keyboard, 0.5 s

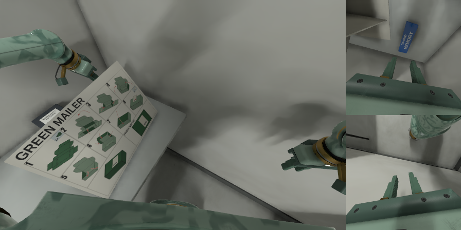R 393 453 117, 0 100 0, -100 0 9, 30. L -343 393 481, 17 92 34, -90 0 44, 37. Base. Head 6 54. Camera 561, 0 81 59, 100 0 0

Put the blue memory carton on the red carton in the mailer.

L> d1 f74 w12 k8 e3 j4 z42
